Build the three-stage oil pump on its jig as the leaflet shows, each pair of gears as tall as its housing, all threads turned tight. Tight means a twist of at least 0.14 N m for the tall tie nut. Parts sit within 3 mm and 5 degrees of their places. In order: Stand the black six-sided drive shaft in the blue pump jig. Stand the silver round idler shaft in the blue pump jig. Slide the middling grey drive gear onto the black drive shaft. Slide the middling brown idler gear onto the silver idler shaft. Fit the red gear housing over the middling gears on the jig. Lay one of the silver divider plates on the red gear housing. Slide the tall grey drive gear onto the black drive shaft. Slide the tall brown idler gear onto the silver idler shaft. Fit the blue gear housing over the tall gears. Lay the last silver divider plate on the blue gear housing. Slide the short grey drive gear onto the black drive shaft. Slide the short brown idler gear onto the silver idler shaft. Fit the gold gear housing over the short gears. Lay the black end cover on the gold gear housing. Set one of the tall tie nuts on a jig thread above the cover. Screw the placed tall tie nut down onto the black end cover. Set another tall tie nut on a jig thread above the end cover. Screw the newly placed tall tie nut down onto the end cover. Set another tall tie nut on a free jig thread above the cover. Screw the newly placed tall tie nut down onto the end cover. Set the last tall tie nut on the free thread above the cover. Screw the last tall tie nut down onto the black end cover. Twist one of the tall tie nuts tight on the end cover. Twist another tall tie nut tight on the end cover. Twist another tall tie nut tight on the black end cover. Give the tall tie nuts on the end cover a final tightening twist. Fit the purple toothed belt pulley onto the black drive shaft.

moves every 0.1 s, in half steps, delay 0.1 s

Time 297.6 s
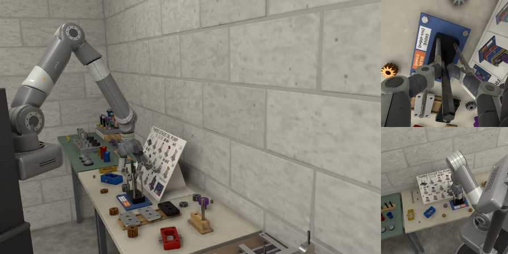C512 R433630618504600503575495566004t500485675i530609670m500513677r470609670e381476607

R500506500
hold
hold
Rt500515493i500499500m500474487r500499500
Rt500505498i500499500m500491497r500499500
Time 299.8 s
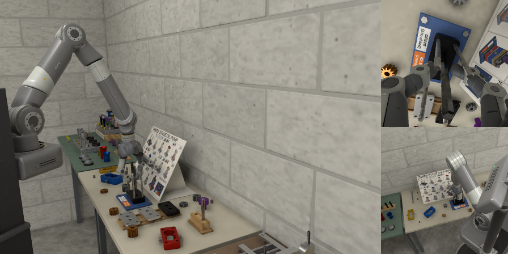C512 R433631618504600503575495566020t500477676i530625657m500520678r470622659e381476607

R500420498500502500500
R505414495500504500500e443464468
R515422486498508500500e456472471
R527438475496516499500
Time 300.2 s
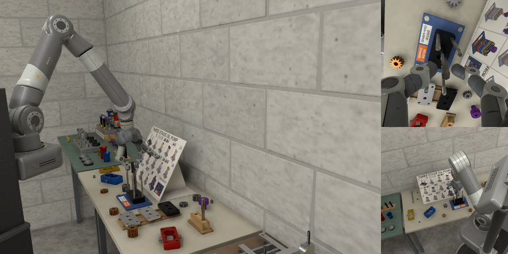C512 R433615618504600504576494565022t500476676i530625657m500521678r470622659e370468600

R542460461496524499500
R554478450496530499500
R561490445494534499500
R562494442494536499500
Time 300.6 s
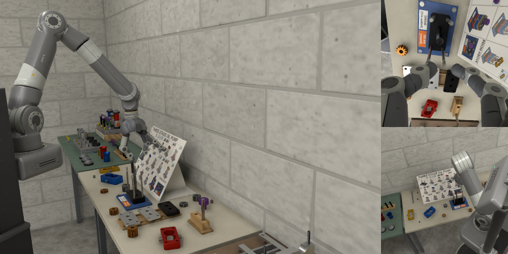C512 R442604609505600501586495551022t500476676i530625657m500521678r470622659e369466597

R562494440494536499500
R562494440496536499500
R564494440496536499500
R564494440494536499500
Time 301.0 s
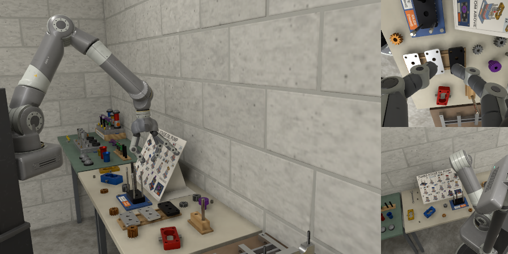C512 R456603596505600495597497525022t500476676i530625657m500521678r470622659e377471601

R562494440494536499500e547536524
R562494442494536499500e550538521
R562494440496536501500e554540512
R562498440496534501500
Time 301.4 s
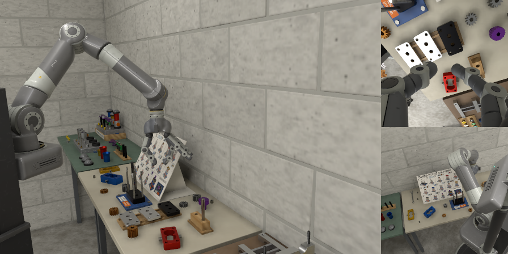C512 R470602583502599490600498497022t500476676i530625657m500521678r470622659e388478605

R564504440494534501500
R562512440494536501500
R564526440496536501500
R564536440496536501500
